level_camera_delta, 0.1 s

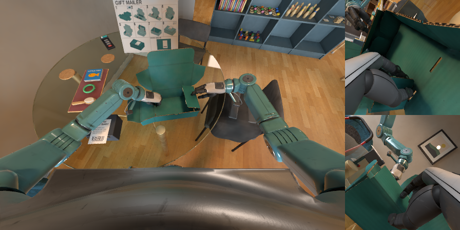R 126 480 371, -61 77 17, -79 -60 -13, 23, tips 15 21 124, 14 75 125, 7 44 74. L -96 544 368, -4 95 32, -99 1 -13, 0, tips 18 -40 123, 25 -53 125, 3 -49 124. Base. Head 0 62. Camera 564, 0 88 47, 100 0 0

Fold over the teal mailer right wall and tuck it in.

R496508500504500476486t501512498i502489499m500500498 L497510500499500501500t500476489i494516492m501507496 B500500500
